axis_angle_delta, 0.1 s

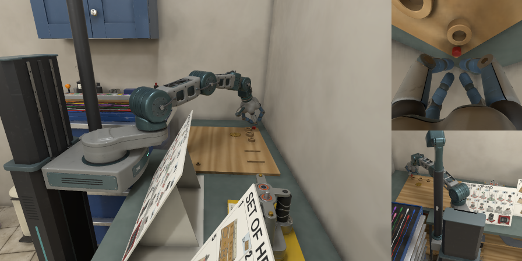R 647 605 867, 37 38 -85, -9 92 38, 22, tips 0 -21 157, 20 0 157, 0 20 157, -20 0 157. Base. Camera 447 -700 1292, -10 93 -36, 99 11 0

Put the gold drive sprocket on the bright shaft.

position: 0.0 0.0 -0.2; rotation: 0.59 -0.78 0.21 0.1; gripper: 2.1; thumb: 0.0 0.2 0.0; index: -0.2 0.0 0.0; middle: 0.0 -0.2 0.0; ring: 0.2 0.0 0.0
